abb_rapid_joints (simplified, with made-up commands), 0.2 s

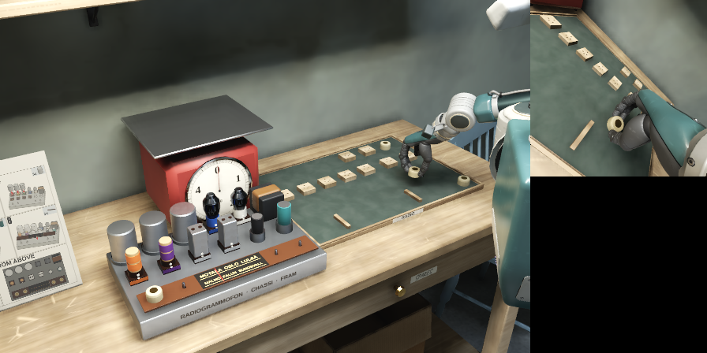R joints 87 129 -110 111 63 -35 32, 233 -601 67, 0 -1 -100, 81 -58 0, 24, tips 15 27 124, 24 65 125, 6 67 125, -10 43 56, -22 42 51. Torso joints 738. Base. Camera 234 736 779, 26 -83 -49, -96 -28 -3
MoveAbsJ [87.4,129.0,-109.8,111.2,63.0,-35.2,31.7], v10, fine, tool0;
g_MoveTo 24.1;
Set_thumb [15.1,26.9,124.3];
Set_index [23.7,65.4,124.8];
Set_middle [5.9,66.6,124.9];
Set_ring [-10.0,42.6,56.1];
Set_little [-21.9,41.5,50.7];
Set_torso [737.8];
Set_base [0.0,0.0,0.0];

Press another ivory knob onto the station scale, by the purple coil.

MoveAbsJ [90.4,127.4,-109.3,119.9,53.8,-43.6,44.2], v300, fine, tool0;
g_MoveTo 9.2;
Set_thumb [16.1,38.9,121.3];
Set_index [22.8,59.8,123.3];
Set_middle [6.3,61.0,122.8];
Set_ring [-10.1,42.8,56.0];
Set_little [-21.5,41.6,50.5];
Set_torso [736.1];
Set_base [0.1,0.1,0.0];
